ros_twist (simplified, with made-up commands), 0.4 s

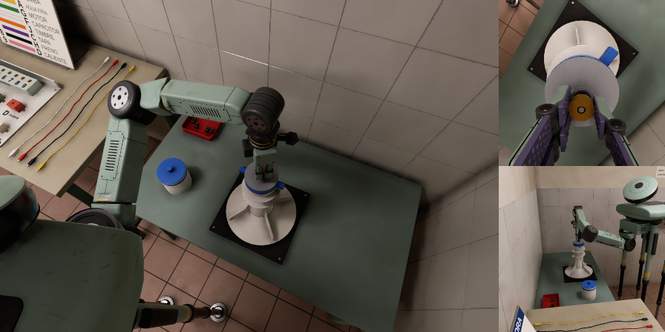R 481 -341 357, 0 0 -100, 96 29 0, 25. Base. Camera 129 -365 1029, 47 8 -88, 11 -99 -3

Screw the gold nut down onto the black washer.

twist: {linear: {x: 0.001, y: 0.001, z: 0.000}, angular: {x: 0.00, y: 0.00, z: -2.16}}
gripper: {position: 0.020}
cmd_vel: {linear: {x: 0.000, y: 0.000}, angular: {z: 0.000}}
